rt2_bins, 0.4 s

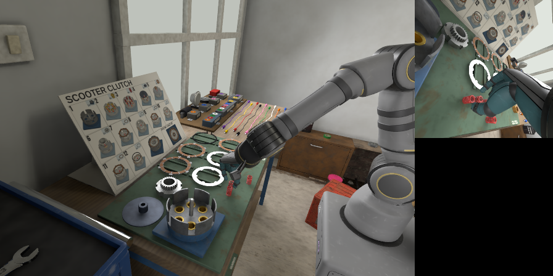R 440 101 881, -8 -15 -98, 86 -51 1, 16, tips 13 20 104, 13 59 106, 5 37 62. Base. Camera 303 620 1279, 35 -82 -45, -90 -42 7

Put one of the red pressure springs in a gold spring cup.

0 128 127 112 129 130 128 206 128 129 128 128 127 128 128 128 128 128 128 128
